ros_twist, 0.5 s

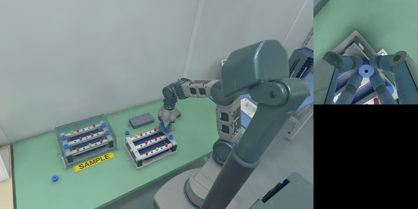R 449 -66 94, 0 0 -100, -100 -6 0, 24, tips 0 -20 158, 22 0 158, 0 23 158, -21 0 158. Base. Camera -150 453 921, 62 -45 -64, -52 -85 10

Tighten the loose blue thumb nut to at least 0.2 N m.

twist: {linear: {x: 0.000, y: -0.001, z: 0.001}, angular: {x: 0.00, y: 0.00, z: -0.87}}
gripper: {position: 0.005}
thumb: {thumb_x: 0.000, thumb_y: 0.032, thumb_z: -0.020}
index: {index_x: -0.052, index_y: 0.000, index_z: -0.037}
middle: {middle_x: 0.000, middle_y: -0.052, middle_z: -0.035}
ring: {ring_x: 0.052, ring_y: 0.000, ring_z: -0.035}
cmd_vel: {linear: {x: 0.000, y: 0.000}, angular: {z: 0.000}}
